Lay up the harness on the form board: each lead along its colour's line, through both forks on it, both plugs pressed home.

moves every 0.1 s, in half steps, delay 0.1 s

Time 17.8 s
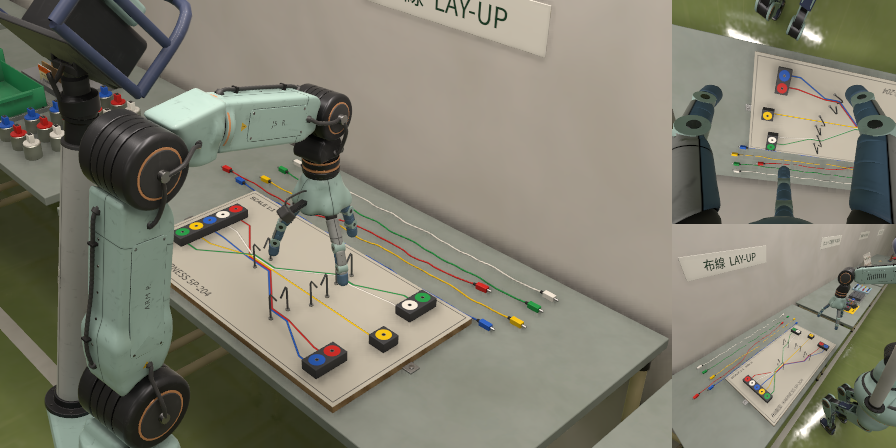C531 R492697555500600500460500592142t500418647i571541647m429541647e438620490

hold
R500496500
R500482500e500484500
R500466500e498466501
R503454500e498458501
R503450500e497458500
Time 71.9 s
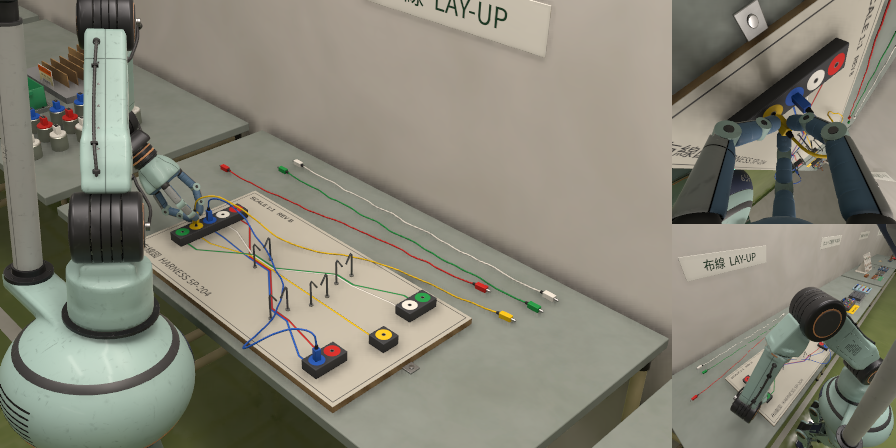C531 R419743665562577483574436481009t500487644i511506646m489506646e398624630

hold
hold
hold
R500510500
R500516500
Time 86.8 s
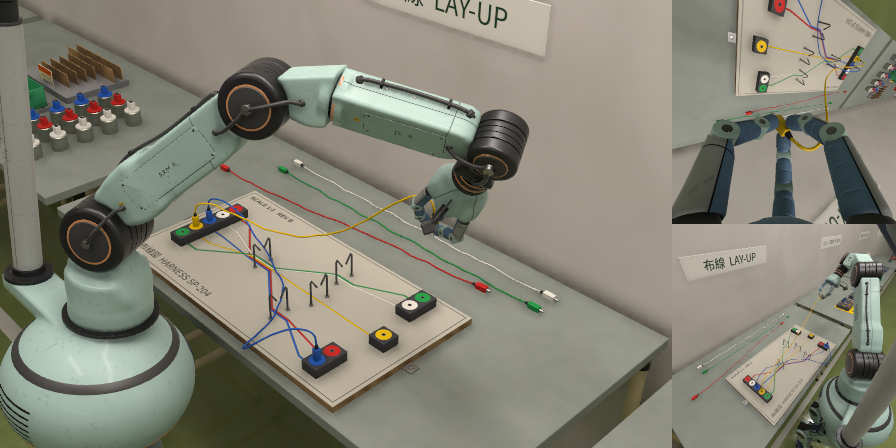C531 R538682558473580554464440572011t500485645i510505646m488506646e472626549

R489506531500498500500
R469506539
R457508540
R453508541t500502499i478496487m523494487
R455510539t500504498i476495485m524494485
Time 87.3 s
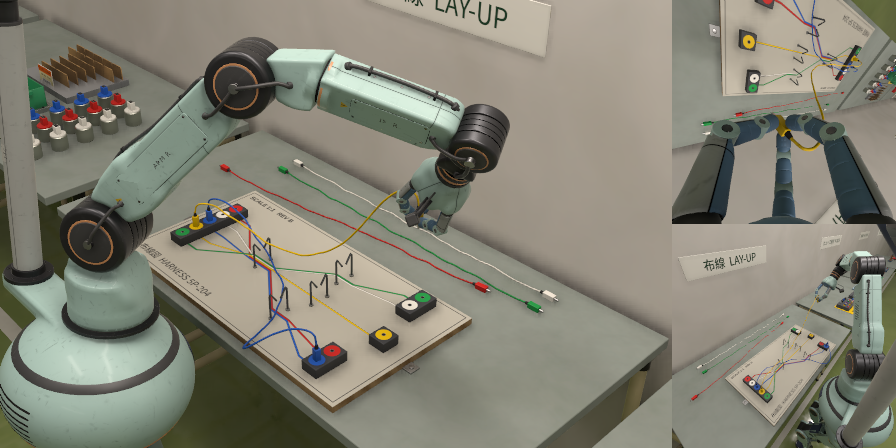C531 R531684567473580553463440571011t500484645i510505646m488506646e467620554

R455510534500498500500t500505498i475494484m526493484
R465510504500494500500i476495485m524494485
R478510474500490500500m524494486
R490508467500492500500t500501500i478497488m521496488
R498504474500494500500t500498501i482498491m518497491
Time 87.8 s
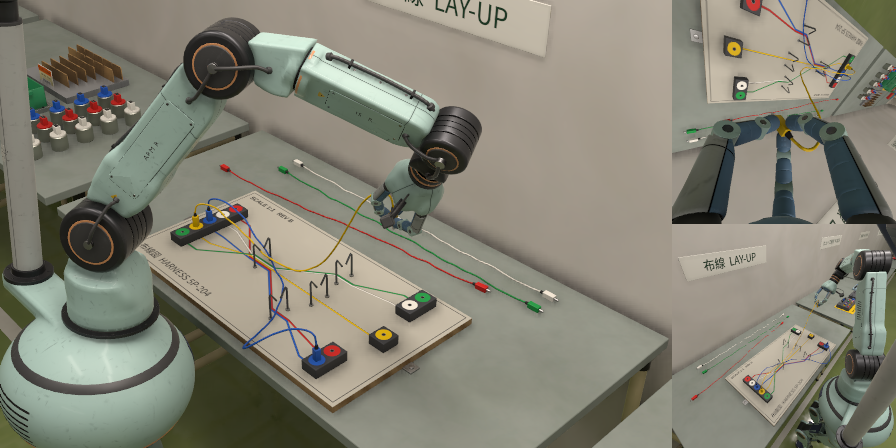C531 R522687569471580552460440569010t500486645i510505646m488506646e460614557

R500500487
R501500494498498501500t500499500i480496489m520496489
Rm521495488
hold
hold
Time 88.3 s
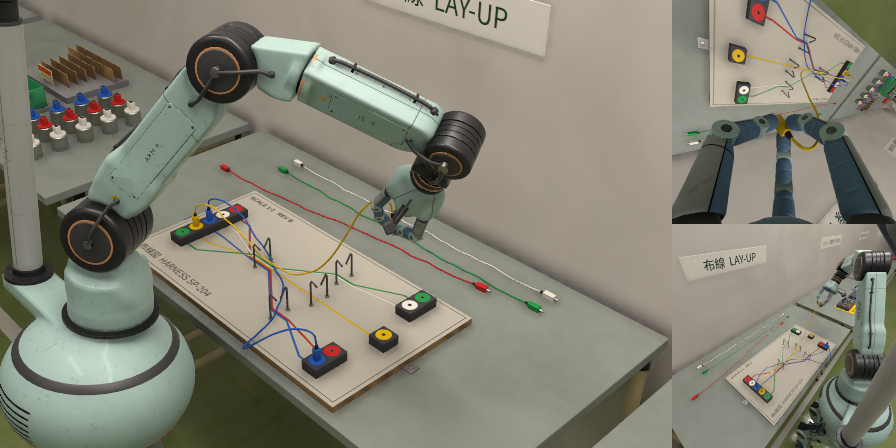C531 R522687566469580551459440569011t500484645i511505646m488506646e461615556

hold
hold
hold
R498508497
R497518492
